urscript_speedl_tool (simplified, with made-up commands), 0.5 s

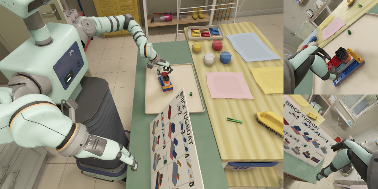R -111 396 150, -1 100 0, 98 1 -22, 81, tips 13 -10 103, 18 89 104, 3 90 105. L 67 674 760, -1 100 -6, -99 -2 -17, 17, tips 14 -18 91, 14 -58 92, 5 -38 53. Base. Camera 748, -8 74 67, 99 11 0

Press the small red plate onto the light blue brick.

right: speedl(in_tool([0.000, -0.001, 0.000, 0.00, 0.00, 0.00]), a=5)
right: rq_move(0)
right: set_thumb([0.000, 0.000, 0.000])
right: set_index([0.000, 0.000, 0.000])
right: set_middle([0.000, 0.000, 0.000])
left: speedl(in_tool([0.011, -0.033, -0.021, 0.03, -0.08, 0.00]), a=5)
left: rq_move(171)
left: set_thumb([-0.003, 0.012, 0.000])
left: set_index([-0.002, -0.015, 0.000])
left: set_middle([0.000, 0.000, 0.011])
set_base([0.000, 0.000, 0.000])
